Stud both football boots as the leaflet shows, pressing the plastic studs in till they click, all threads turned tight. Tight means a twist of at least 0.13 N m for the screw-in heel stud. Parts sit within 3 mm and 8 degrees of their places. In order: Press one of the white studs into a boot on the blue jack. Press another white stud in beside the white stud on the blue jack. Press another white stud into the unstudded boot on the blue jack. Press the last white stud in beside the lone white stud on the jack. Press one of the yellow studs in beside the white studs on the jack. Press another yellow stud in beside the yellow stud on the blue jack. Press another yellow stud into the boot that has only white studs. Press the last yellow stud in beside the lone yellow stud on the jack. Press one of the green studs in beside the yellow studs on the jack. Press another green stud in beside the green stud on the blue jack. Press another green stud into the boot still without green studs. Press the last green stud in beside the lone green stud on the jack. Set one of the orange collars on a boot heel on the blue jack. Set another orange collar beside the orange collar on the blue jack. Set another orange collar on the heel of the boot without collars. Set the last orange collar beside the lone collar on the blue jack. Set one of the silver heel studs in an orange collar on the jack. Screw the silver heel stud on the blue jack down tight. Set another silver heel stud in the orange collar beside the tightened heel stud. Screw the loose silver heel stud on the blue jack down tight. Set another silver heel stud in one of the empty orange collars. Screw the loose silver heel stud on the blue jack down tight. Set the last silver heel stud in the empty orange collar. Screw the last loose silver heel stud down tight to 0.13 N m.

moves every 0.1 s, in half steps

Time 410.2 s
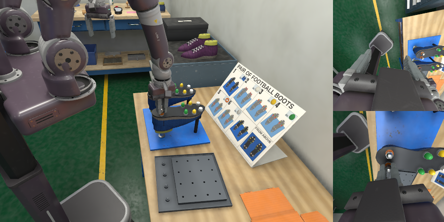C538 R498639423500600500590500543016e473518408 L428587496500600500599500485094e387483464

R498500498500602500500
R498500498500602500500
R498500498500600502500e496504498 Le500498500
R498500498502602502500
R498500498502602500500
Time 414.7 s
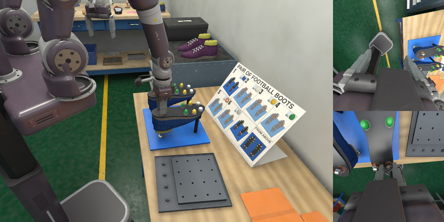C538 R498638423500600501538501407024e473517408 L428587496500600500599500485094e386484464

R498498500498394498500e494504497 Le500498500
R498500500500392498500
R498500498500392500500
R498500498500394500500
R498500500500392500500
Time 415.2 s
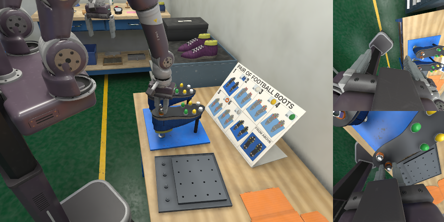C538 R498638423500600500598500481024e473518407 L428587496500600500599500485094e387483464

R498500500500392500500
R498500498500394498500
R498500498500392498500
R498500498500394500500
R498500500500392500500
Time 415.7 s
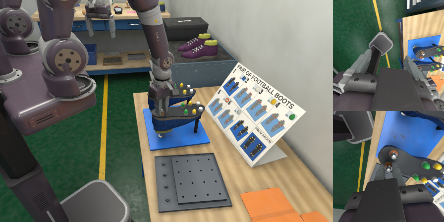C538 R498639423500600500568500573024e473518408 L428587496500600500599500485094e387483464

R498500500500400498500
R498500500500436498500
R498498500500476500500
hold
R498498498
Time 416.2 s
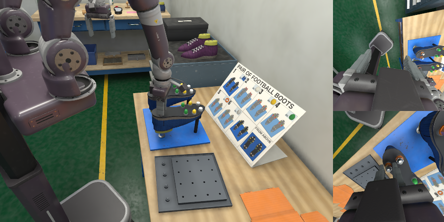C538 R498639423500600500526500597024e473518408 L428587496500600500599500485094e387483464

R498498498500502500476
hold
hold
hold
R498498498500508500500
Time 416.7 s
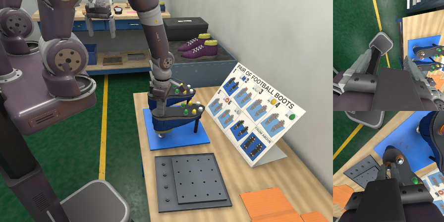C538 R498639423500600500527500596016e474518408 L428587496500600500599500485094e387483464

R498500498500544500500
R498500498500584500500
R498500498500604500500
R498500498500606500500e494504497 Le500498500
R498500500500606500500
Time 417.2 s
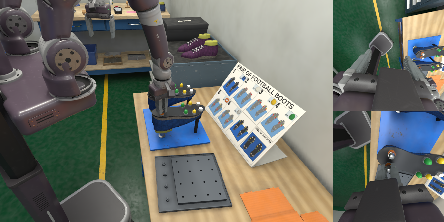C538 R498639423500600500589500546016e473518408 L428587496500600500599500485094e387483464

R498500498500608500500
R498500498500608500500
R498500498500608500500
R498500498500606500500
R498500498500608500500
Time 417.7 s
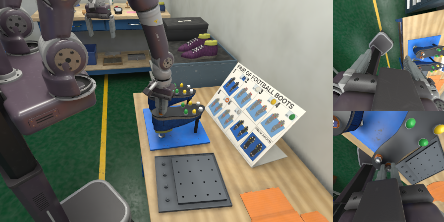C538 R498639423500600500587500450016e473518408 L428587496500600500599500485094e387483464

R498500498502608500500
R498500498502608500500
R498500498500608500500
R498500498500608500500
R498500498500606500500
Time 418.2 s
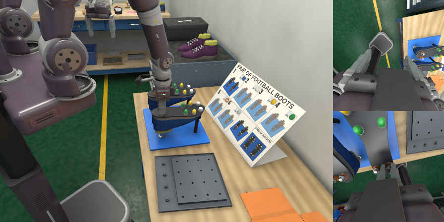C538 R498639423500600500503500400016e474518408 L428587496500600500599500485094e387483464

R498500498500606500500e496504498 Le500498500
R498500500502606500500
R498500500502608500500
R498500498502608500500
R498500498500608500500
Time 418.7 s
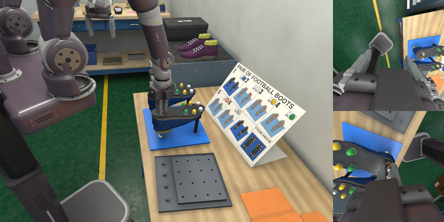C538 R498639423500600500424500436016e473518408 L428587496500600500599500485094e387483464

R498500498500608500500
R498500498502608500500
R498500498502606500500
R498500498500608500500
R498500500500608500500
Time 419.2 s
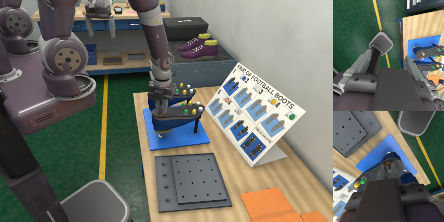C538 R498639423500600500408500540016e474518408 L428587496500600500599500485094e387483464

R498500500500600500500e496504498 Le502500500
R498500500500562500500
R498500498500524500500
hold
hold
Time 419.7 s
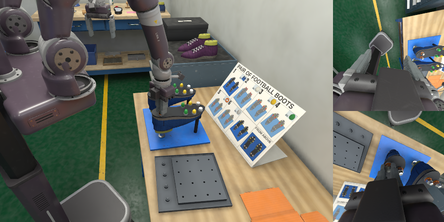C538 R498639423500600500430500571016e473518408 L428587496500600500599500485094e387483464

R498500498500498500510
R498500498500498500508
R498500500500500500500
hold
R498498500500492500500
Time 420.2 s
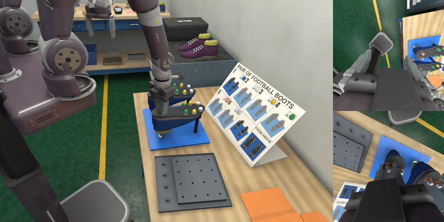C538 R498639423500600500429500571024e473519408 L428587496500600500599500485094e387483464

R498496498500454500500
R498496498500414500500
R498496500500396498500
R498496500500394498500
R498496500500392500500
